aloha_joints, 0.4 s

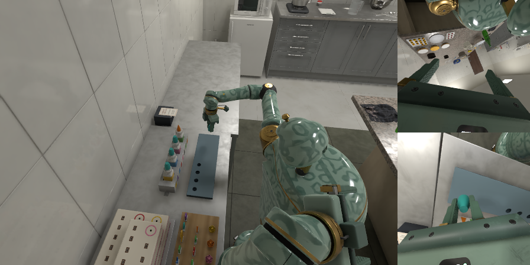R joints 82 109 -76 112 -117 101 136, 309 -560 930, 0 0 -100, -27 96 0, 26. L joints 118 4 9 83 -132 -144 32, 182 264 1436, -84 -25 -48, -5 -84 54, 110. Torso joints 256. Base. Camera 483 421 1846, -8 -72 -69, -99 11 0
[2.061, 0.078, 0.149, 1.447, -2.299, -2.519, 0.554, 1.00, 1.436, 1.906, -1.324, 1.948, -2.043, 1.769, 2.372, 0.24, 0.256, 0.000, 0.000, 0.000]

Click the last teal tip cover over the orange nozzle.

[2.060, 0.079, 0.148, 1.446, -2.297, -2.521, 0.554, 1.00, 1.371, 1.638, -1.008, 1.734, -2.262, 2.150, 2.230, 0.16, 0.256, 0.000, 0.000, 0.000]
